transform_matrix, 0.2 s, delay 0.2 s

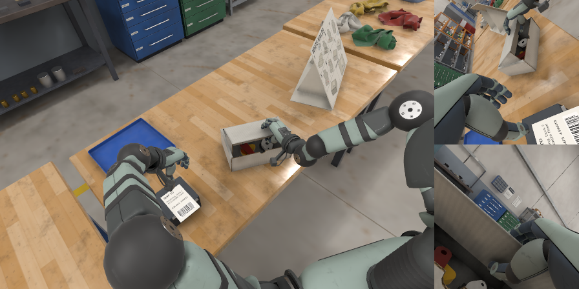R 607 -23 111, 61 20 -77, 78 1 62, 33, tips 13 19 104, 17 64 105, 3 65 105, -10 67 102. L 467 307 204, 1 0 -100, -71 71 -1, 45, tips 13 -10 105, 17 -68 105, 4 -68 105, -10 -68 102. Base. Camera 25 268 814, 64 -12 -76, -26 -96 -7
right matrix: -0.130 0.783 0.608 0.607 0.979 0.005 0.202 -0.023 0.155 0.622 -0.768 0.111; gripper: 0.033; thumb: 0.013 0.019 0.104; index: 0.017 0.064 0.105; middle: 0.003 0.065 0.105; ring: -0.010 0.067 0.102
left matrix: -0.706 -0.708 0.009 0.467 -0.708 0.706 -0.004 0.307 -0.004 -0.009 -1.000 0.204; gripper: 0.045; thumb: 0.013 -0.010 0.105; index: 0.017 -0.068 0.105; middle: 0.004 -0.068 0.105; ring: -0.010 -0.068 0.102
base: 0.000 0.000 0.000

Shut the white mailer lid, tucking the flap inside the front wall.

right matrix: -0.128 0.785 0.605 0.608 0.980 0.006 0.200 -0.024 0.154 0.619 -0.770 0.110; thumb: 0.012 0.018 0.104; index: 0.018 0.064 0.105; ring: -0.010 0.068 0.102
left matrix: -0.706 -0.708 0.009 0.468 -0.708 0.706 -0.004 0.307 -0.004 -0.009 -1.000 0.204; index: 0.017 -0.068 0.104; middle: 0.004 -0.067 0.105
